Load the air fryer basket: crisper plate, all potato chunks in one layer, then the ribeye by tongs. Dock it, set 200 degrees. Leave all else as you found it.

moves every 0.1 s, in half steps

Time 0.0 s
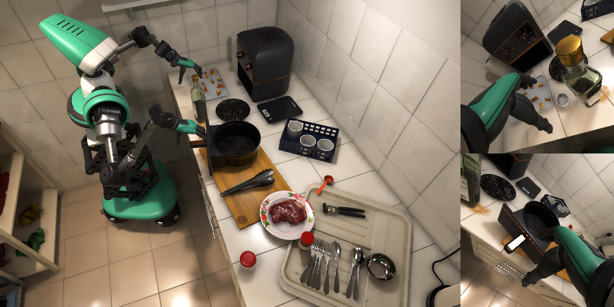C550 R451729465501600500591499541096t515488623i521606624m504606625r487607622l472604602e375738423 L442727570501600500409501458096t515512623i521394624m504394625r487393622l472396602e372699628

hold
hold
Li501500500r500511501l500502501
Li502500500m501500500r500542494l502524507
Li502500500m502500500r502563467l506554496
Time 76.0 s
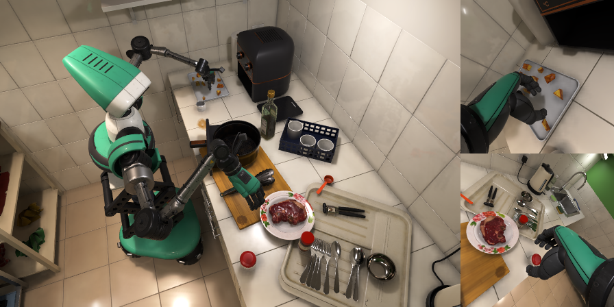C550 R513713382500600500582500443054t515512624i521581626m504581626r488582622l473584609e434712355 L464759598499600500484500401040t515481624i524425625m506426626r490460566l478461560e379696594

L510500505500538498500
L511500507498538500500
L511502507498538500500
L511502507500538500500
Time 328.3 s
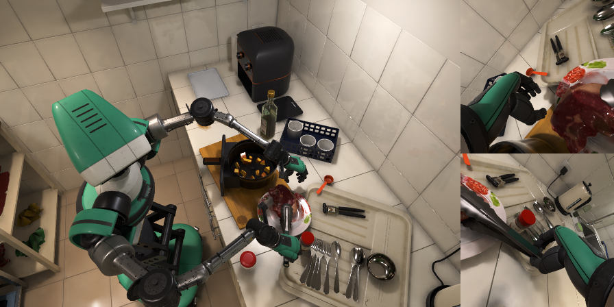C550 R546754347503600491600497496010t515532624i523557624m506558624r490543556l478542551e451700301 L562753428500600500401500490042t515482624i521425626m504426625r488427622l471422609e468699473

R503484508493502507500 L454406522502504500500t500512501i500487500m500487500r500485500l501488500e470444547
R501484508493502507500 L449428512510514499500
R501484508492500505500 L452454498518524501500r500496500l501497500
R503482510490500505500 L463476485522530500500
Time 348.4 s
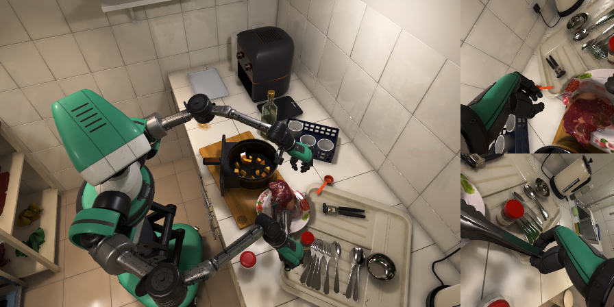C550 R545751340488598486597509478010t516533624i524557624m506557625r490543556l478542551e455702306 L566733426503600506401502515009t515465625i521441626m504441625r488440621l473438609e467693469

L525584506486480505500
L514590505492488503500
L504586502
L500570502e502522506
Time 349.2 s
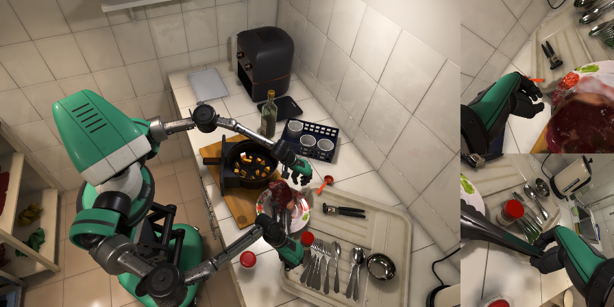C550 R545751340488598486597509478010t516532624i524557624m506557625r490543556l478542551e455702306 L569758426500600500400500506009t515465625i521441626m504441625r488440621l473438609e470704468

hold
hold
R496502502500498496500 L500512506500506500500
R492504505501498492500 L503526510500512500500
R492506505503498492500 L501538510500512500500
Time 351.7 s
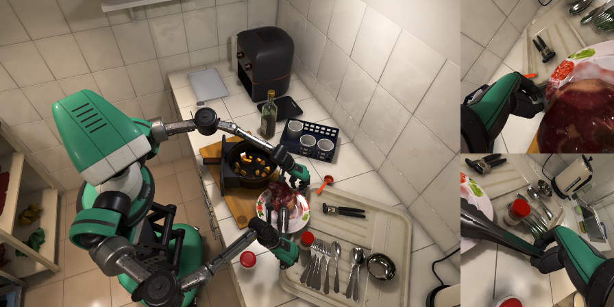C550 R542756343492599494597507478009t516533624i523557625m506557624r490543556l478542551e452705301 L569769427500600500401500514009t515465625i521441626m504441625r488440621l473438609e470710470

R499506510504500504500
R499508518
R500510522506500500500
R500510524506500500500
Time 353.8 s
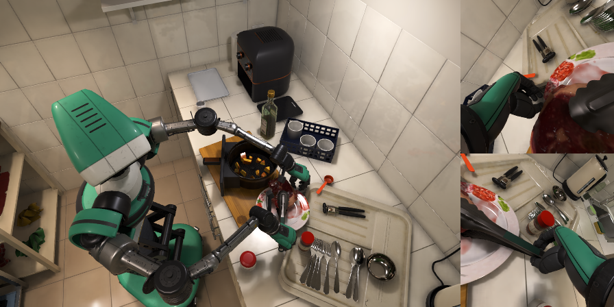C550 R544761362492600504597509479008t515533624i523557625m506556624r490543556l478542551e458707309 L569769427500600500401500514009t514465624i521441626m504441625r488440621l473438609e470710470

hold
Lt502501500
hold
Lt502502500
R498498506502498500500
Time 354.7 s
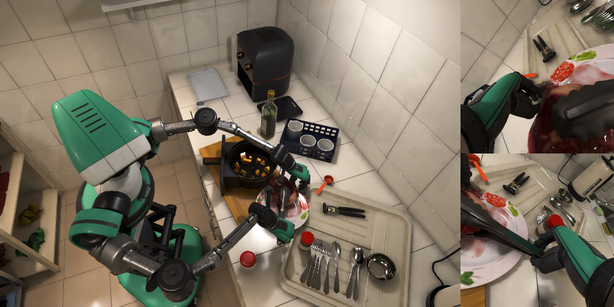C550 R543762369492599510598510481008t514534624i523557625m507556624r490543556l478542551e459709312 L569769428500600500401500514009t512465624i521441626m504441625r488440621l473438609e470710470

Lt505502501
Lt506502501
hold
Lt507502501
Lt507503501
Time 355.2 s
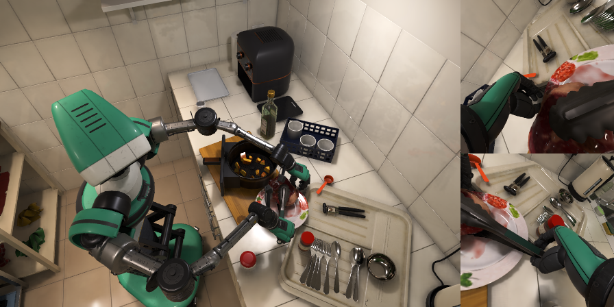C550 R543762370492599511598510481008t514534624i523557625m507556624r490543556l478542551e459709312 L569769428500600500401500514009t513465624i521441626m504441625r488440621l473438609e470710470

hold
Lt507503500
L498496494t508505500i500498500m500498500r500498500l500498500
R499492508496498500500 L498478496t508512500i500492500m500492500r500493500l500492500
R499486510494498500500 L498454500t508520500i500487500m500487500r500487500l499488500
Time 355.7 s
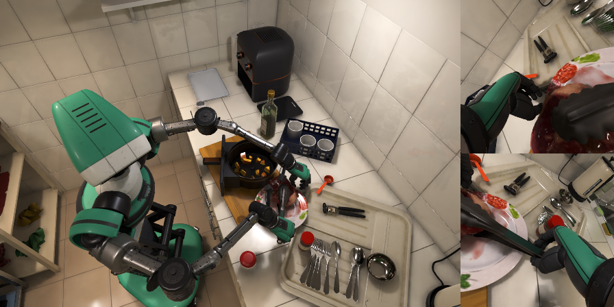C550 R543761370492599509598510481008t514534624i523557625m507556624r490543556l478542551e459709312 L569767428500600500401500514019t516470624i521436626m504436625r488435621l473433609e470709470

R499482512492500503500 L494426506t507526500i500484500m500484500l499485500
R499482510492500503500 L485410513t506530498i500483500m500483500r500487500l500485500e488454523
R499482510492500503500e508482519 L470402520t504527497i500487500m500487500r500487500l501489500e481444538
R499482508490500503500 L456406524502502500500t502521497m500492500r500489500e472446552
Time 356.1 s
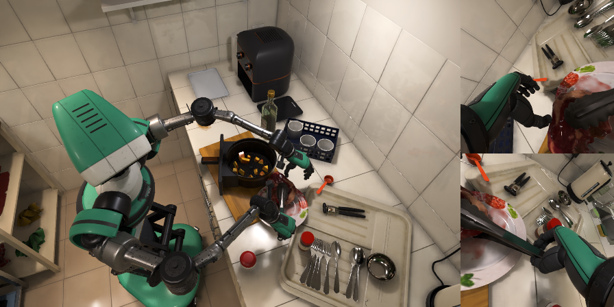C550 R544758371490599504597511480008t515534624i523557625m507556624r490543556l478542551e461706316 L565749431500600500401500514069t521501622i521416626m504417625r488418622l472415610e468701475

R501480508490500503500 L447422518508512499500t502512498l501497500
R500482506490500503500 L449446510516522499500t497494502l500497500
R502484502492500503500t504521492i498486494m499494497 L458472497520528498500t495486503r500499500
R502486502492500503500 L465490489522530498500t495487502
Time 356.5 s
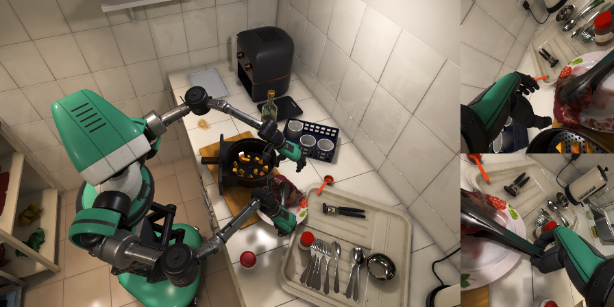C550 R544755372488599497597511479008t516534624i523558625m506556624r490543556l478542551e462704320 L555739432503599511405499530067t518497624i521415626m504415625r488415622l473412609e463694484

R502486504492500503500 L469498486524530498500t498492501
R500484506492500503500 L469500488524530498500t498497500
R500482506492500503500t503517494m500496498 L469498488522530498500t498498500
R500482504490500503500t503519493m500495497 L469498488522530498500e492482503
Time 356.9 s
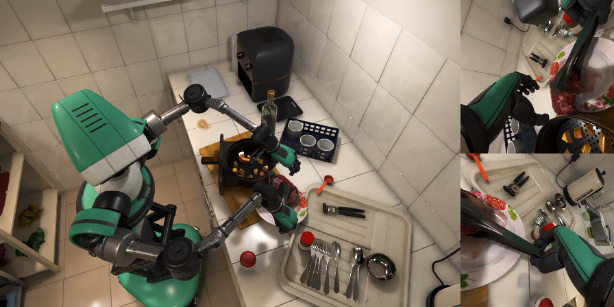C550 R544752373486599492597512478008t516534624i524558625m506556624r490543556l478542551e463702324 L549739430509596527413494550062t515492624i521415626m504415625r488414622l473412609e461692485

R500484504490500503500t503521492i497485493m500494497 L469498486522530496500e492482503
R500486504492500503500 L469498486522530496500
R500492502i497485494m499495497 L471500486522530498500
L473498486522530496500
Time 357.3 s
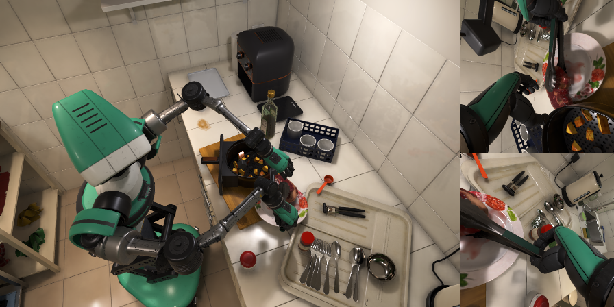C550 R544749373484598487597513477007t516534624i523558625m506555624r490543556l478542551e464701328 L544738428519590539426486566062t515492624i521415626m504415625r488414622l473412609e460689486

L473500486522532496500
R498498500 L471500488522532496500
L473500488520530496500
L473502486520530496500
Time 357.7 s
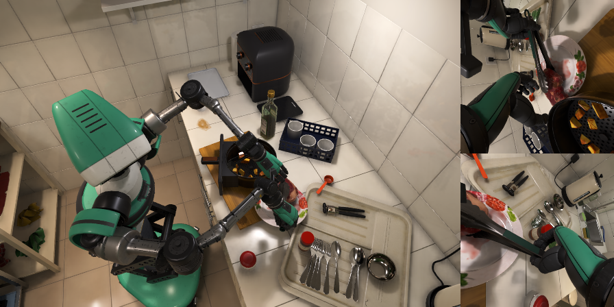C550 R544749373484598487597512477007t516534623i523558625m506556623r490543556l478542551e464701328 L539738425530583547440478577062t515492624i521415626m504415625r488414622l473412609e459688487

L475502486522530494500
L475502486522530494500e496488498
L477502486522530494500e496488498
L477502486522530494500e498490496
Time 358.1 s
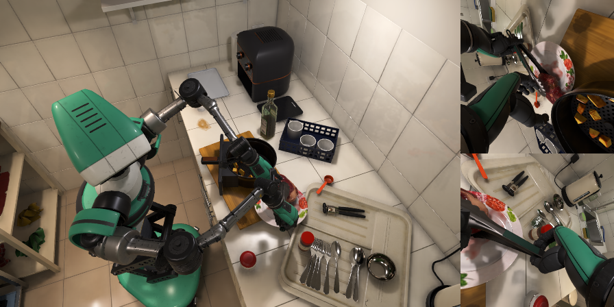C550 R544749373484598487597512477007t516534623i523558625m506556623r490543556l478542551e464700328 L534739422546572551459466585062t515492624i521415626m504415625r488414622l473412609e458686487

Rt502520492 L477504486520530494500e496492500
L479504488518528495500
L487502493512518497500
hold
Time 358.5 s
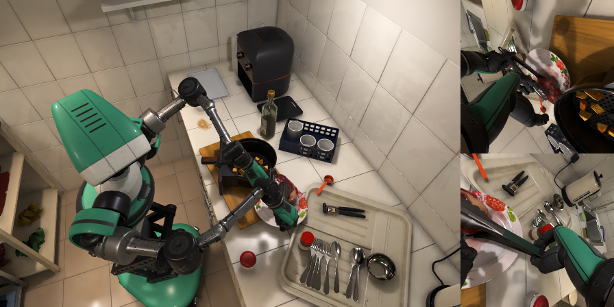C550 R544749373484598487597512477007t515535623i523558625m506556623r490543556l478542551e464700328 L531739420557565551472457586062t515492624i521415626m504415625r488414622l473412609e457685487

hold
L500498500500500500500
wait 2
L492502495508512497500
L483504487518526495500
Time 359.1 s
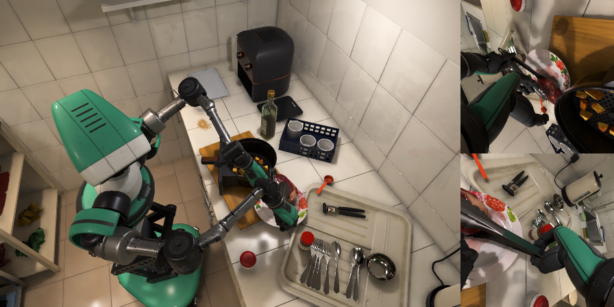C550 R544749373484598487597512477007t515535623i523558625m506556623r490543556l478542551e464700328 L531739419559564550475456586062t515492624i521415626m504415625r488414622l473412609e457685487

L481504483521530492500
L483504483521530492500
L483506485519530492500
L483506485519532492500
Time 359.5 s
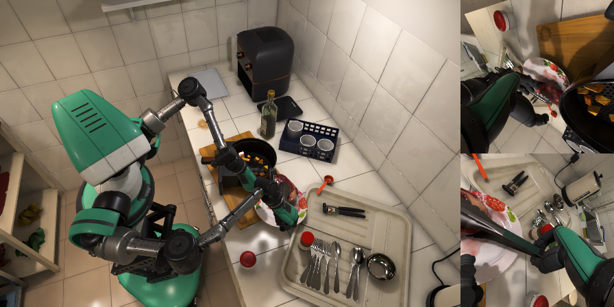C550 R544749373484598487597512477007t515535623i523558625m506556623r490543556l478542551e464700328 L527740415573552544491443582062t515492624i521415626m504415625r488414622l473412609e457684487

Rt502519493i498484493m500495498 L485506485519530490500e496490498
L485506483521530490500
L485506483521530490500
L487506483519530490500
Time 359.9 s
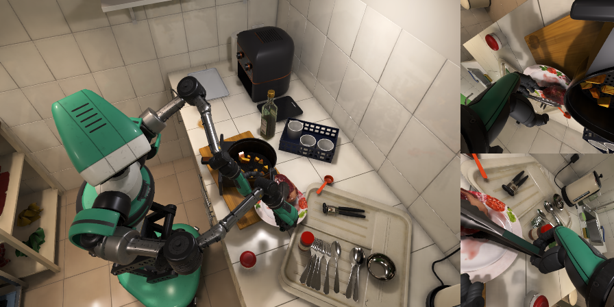C550 R544749373484598487597512477007t515534623i525558625m506555624r490543556l478542551e464700328 L525741411585541534504431573062t515492624i521415626m504415625r488414622l473412609e457682486

L487508483519530490500
L487506483519530490500
Ri496483492m500496498 L487506483519530488500
L487508483519530488500
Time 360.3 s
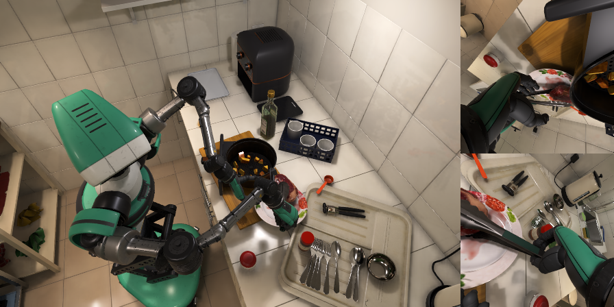C550 R544749373484598487597512477007t515534623i525557625m506555624r490543556l478542551e464700328 L522742407593530519513421560062t515492624i521415626m504415625r488414622l473412609e457682485

L487508483521530488500
L488508481521530488500e499490490
L490508481519530486500e499490490
L488508481519530486500
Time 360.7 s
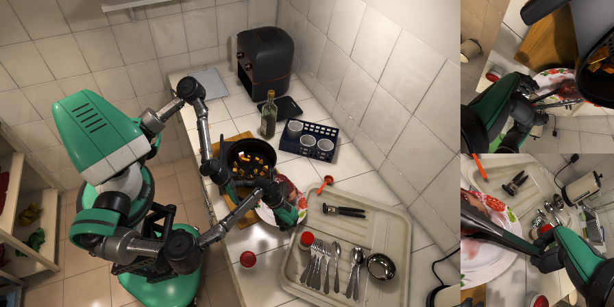C550 R544749373484598487597512477007t515534623i525557625m506555624r490543556l478542551e464701328 L520744402598519502517412544062t515492624i521415626m504415625r488414622l473412609e457680483

L491508483519530486500
L495512482519528488500
L515524481515524491500
L536536479511518493500
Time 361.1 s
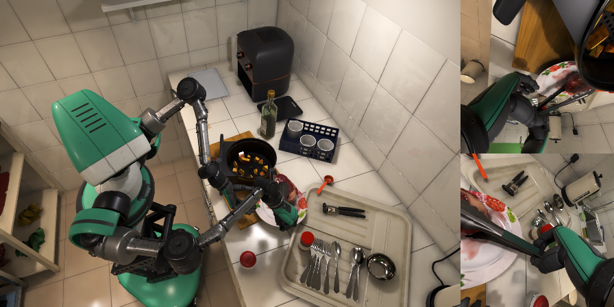C550 R544749373485598487597512477007t515534623i525557624m506555624r490543556l478542551e464700328 L520746397598512484516405528062t515492624i521415626m504415625r488414622l473412609e458681481

Rm500497499 L543538483506510496500
Rt503520492 L535528489502504498500
L518514497
L504504500
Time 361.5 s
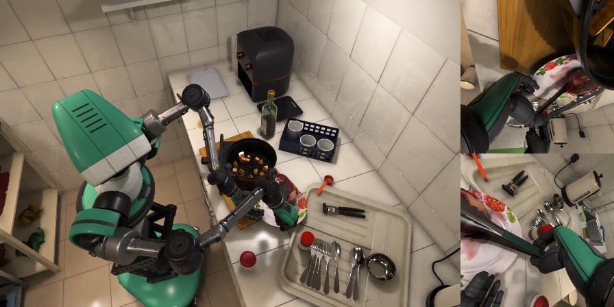C550 R544749373484598487597512477007t515534623i525557624m507555624r490543556l478542551e464700328 L528752395597510480515404525062t515492624i521415626m504415625r488414622l473412609e462685477

hold
hold
hold
hold
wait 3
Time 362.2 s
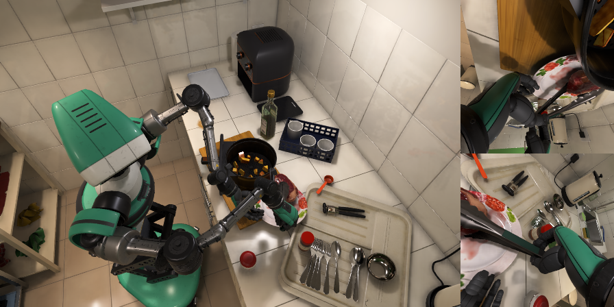C550 R544749373484598487597512477007t515534623i525557624m507555624r490543556l478542551e464700328 L528752395597510480515404525062t515492624i521415626m504415625r488414622l473412609e462685477

hold
hold
hold
hold
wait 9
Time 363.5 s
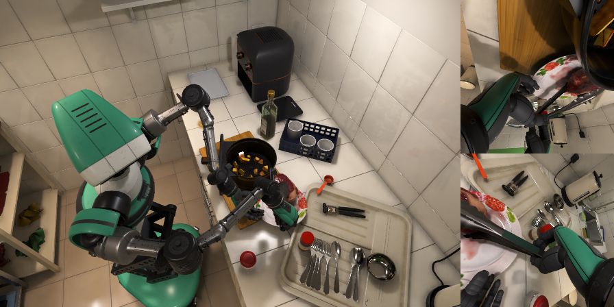C550 R544749373484598487597512477007t515534623i525557624m507555624r490543556l478542551e464700328 L528752395597510480515404525062t515492624i521415626m504415625r488414622l473412609e462685477

Rt504520492i495483492m500498499
hold
hold
Ri500485494
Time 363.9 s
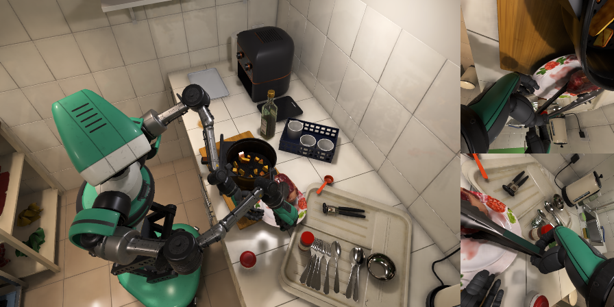C550 R544749373484598487597512477007t515535623i520558624m507555624r490543556l478542551e464700328 L528752395597510480515404525062t515492624i521415626m504415625r488414622l473412609e462685477

L504498500
L518496495498498502500
Rt504519493i499483493 L533496489496496504500
L549496488494496504500
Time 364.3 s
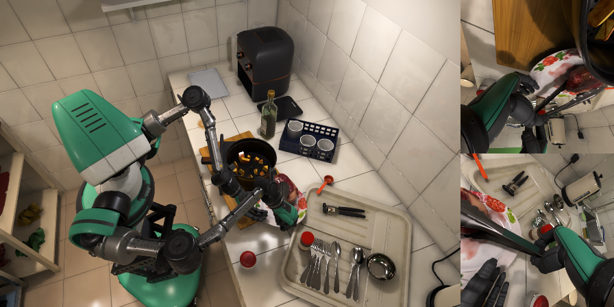C550 R544749373485598487597512477007t516535623i523558625m507555624r490543556l478542551e464700327 L533752393598512482516405527062t515492624i521415626m504415625r488414622l473412609e463685476

L555498488494496504500
L553500488e510506473
Rt503521493i497481492m499495499 L547502490e508504475
L538502493
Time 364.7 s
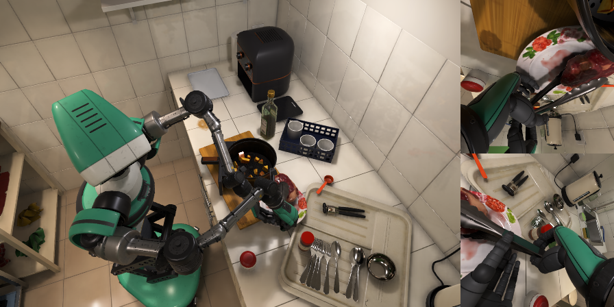C550 R544749373485598487597512477006t516535624i525557625m506554624r490543556l478542551e464700327 L544752391598513483517406529062t515492624i521415626m504415625r488414622l473412609e465687470

L526502496500500500500
Rt503522492i494480491m500497498 L514502499
hold
hold
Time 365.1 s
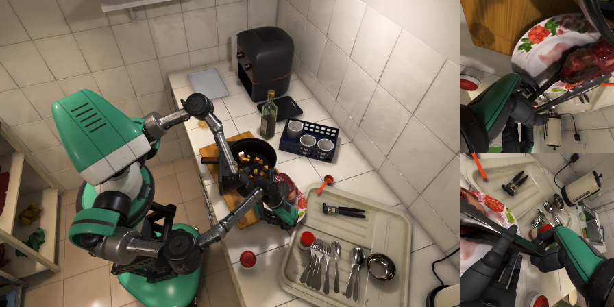C550 R544749373485598487596512477003t516535624i530555624m506551623r490543556l478542551e464700328 L547753391598513483518406529062t515492624i521415626m504415625r488414622l473412609e466688468

Rt505521491m499495496
hold
Rt504521492i490481491m500497498
L498498500
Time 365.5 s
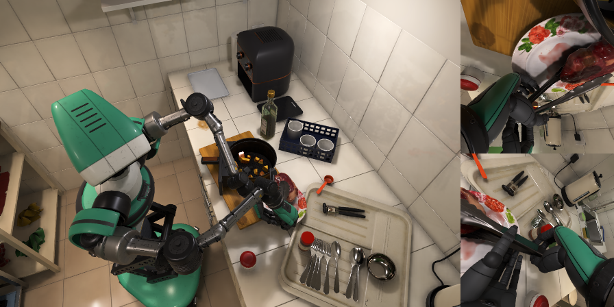C550 R544749373485598487597512477002t517536623i528556625m506550621r490543556l478542551e464700328 L546753391598513483517406529062t515492624i521415626m504415625r488414622l473412609e466688469

hold
Rt503518493i497485493m499497499
hold
hold
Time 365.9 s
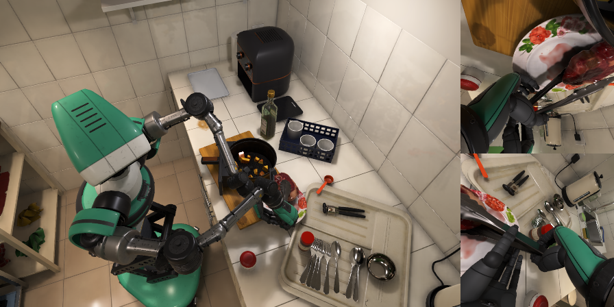C550 R544749373484598487597512477000t518540623i522553624m505546620r490543556l478542551e464700328 L546752391598513483517406529062t515492624i521415626m504415625r488414622l473412609e466688469

Lt500495500i500503500m500504500r500504500l500502500
Rt501517493 Lt500494500i500504500m500505500r500505500l500503500
Lt500499500i500504500m500505500r500505500l500503500
Li500504500m500505500r500505500l500503500
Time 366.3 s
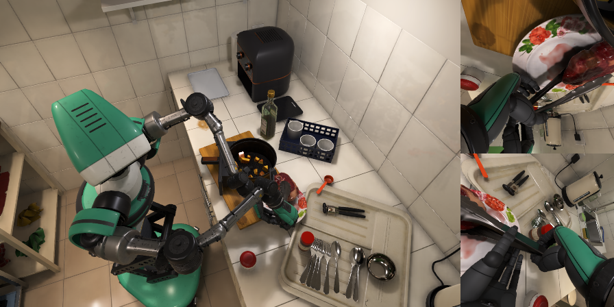C550 R544749373484598487597512477000t518540623i522553624m505546620r490543556l478542551e464700328 L546752391598513483517406529055t515489624i521419626m504420625r488419622l473415610e466688469

Lt500502500i500505500m500505500r500505500l500503500
Li500505500m500505500r500505500l500503500
Li500506500m500505500r500505500l500503500
Rt500517493 Li500506500m500505500r500505500l500503500
